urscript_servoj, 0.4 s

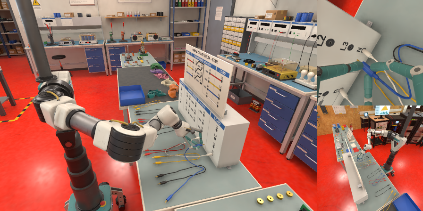R joints 91 52 -115 114 37 -58 -93, 690 -229 939, 62 -3 -78, -78 5 -62, 15, tips 0 -21 200, 10 1 196, -10 2 196. Torso joints 395. Base. Camera 268 -922 1619, 24 85 -48, 96 -28 -1
servoj([1.5925, 0.9099, -2.0115, 1.9904, 0.6425, -1.0197, -1.6151])
rq_move(233)
set_thumb([0.000, -0.021, 0.200])
set_index([0.010, 0.001, 0.196])
set_middle([-0.010, 0.002, 0.196])
set_torso([0.395])
set_base([0.000, 0.000, 0.0000])

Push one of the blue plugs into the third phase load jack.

servoj([1.5935, 0.9115, -2.0111, 1.9953, 0.6409, -1.0232, -1.6123])
rq_move(255)
set_thumb([0.000, -0.020, 0.200])
set_index([-0.008, -0.001, 0.190])
set_middle([0.007, -0.001, 0.190])
set_base([-0.034, 0.003, 0.0008])
